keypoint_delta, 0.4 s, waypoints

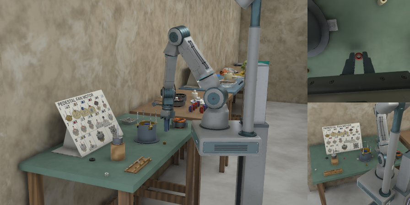R 85 592 2036, -1 100 1, 38 -1 92, 17. Base. Camera 1450, 0 21 98, 100 -1 0

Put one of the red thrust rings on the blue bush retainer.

R464352468501499505498499497 B500500500
